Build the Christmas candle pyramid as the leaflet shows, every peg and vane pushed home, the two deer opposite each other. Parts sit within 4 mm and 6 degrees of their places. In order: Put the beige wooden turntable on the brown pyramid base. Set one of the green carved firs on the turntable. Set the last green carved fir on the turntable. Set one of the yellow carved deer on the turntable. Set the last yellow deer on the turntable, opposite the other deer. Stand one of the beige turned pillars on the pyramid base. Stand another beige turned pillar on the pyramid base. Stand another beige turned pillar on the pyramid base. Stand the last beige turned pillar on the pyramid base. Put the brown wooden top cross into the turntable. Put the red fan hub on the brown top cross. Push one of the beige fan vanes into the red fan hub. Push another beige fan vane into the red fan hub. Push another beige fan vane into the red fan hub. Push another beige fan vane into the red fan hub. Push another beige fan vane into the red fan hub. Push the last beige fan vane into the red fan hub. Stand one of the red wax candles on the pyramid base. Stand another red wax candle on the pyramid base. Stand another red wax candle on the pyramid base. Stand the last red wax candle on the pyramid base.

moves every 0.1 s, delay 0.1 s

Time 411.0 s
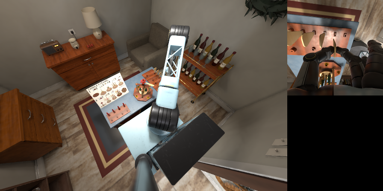C561 R570748466494599492564498423000t500487675i530604672m500508677r470604673e551587406

R480482489496488527500i500497501r500499500e562510481
R478480487497487528500r500494503
R477479485497487529500i500499500r500492504
R475478485498487530500i500497501r500493503
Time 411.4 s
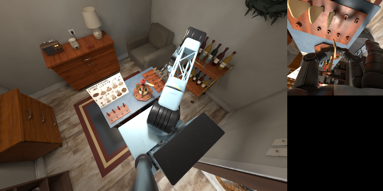C561 R560740461462591482574518436000t500488675i530599675m500508677r470602673e572588400

R473478484498487530500i500496502r500495502
R473478483499487530500
R472480482499487530500
R472480483499487530500
